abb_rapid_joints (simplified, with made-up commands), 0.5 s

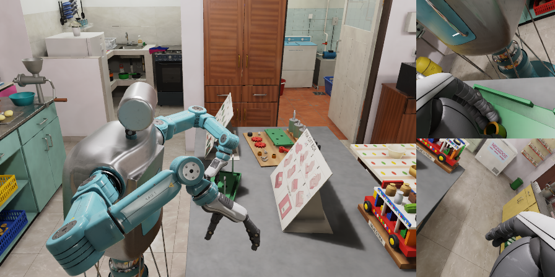R joints 129 70 -90 112 85 -84 43, 493 -330 282, 0 0 -100, 100 0 0, 96, tips 15 -12 123, 21 106 124, 4 106 125. L joints 86 74 -86 125 112 -77 -74, 325 265 48, 4 11 -99, 51 85 11, 16, tips 16 -30 124, 24 -60 126, 7 -62 125. Torso joints 264. Base. Camera 582 -984 854, -20 89 -41, 98 22 -1
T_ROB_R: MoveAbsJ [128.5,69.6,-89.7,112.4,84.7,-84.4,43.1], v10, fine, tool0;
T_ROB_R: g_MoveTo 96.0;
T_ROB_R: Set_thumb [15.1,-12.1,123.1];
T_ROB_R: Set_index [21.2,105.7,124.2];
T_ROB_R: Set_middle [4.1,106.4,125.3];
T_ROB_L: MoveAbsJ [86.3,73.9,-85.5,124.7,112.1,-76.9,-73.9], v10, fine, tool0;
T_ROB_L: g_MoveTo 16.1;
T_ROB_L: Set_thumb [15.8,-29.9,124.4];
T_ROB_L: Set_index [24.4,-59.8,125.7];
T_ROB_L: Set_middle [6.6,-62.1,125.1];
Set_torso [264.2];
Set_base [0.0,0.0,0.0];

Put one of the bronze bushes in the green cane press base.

T_ROB_R: Set_thumb [15.0,-12.0,123.1];
T_ROB_R: Set_index [21.2,105.6,124.3];
T_ROB_R: Set_middle [4.0,106.3,125.3];
T_ROB_L: MoveAbsJ [84.6,74.6,-85.3,121.9,115.7,-76.0,-79.0], v30, fine, tool0;
T_ROB_L: g_MoveTo 1.6;
T_ROB_L: Set_thumb [16.3,-40.8,121.5];
T_ROB_L: Set_index [22.9,-54.2,123.9];
T_ROB_L: Set_middle [6.4,-57.1,123.1];
Set_base [0.0,0.2,0.0];
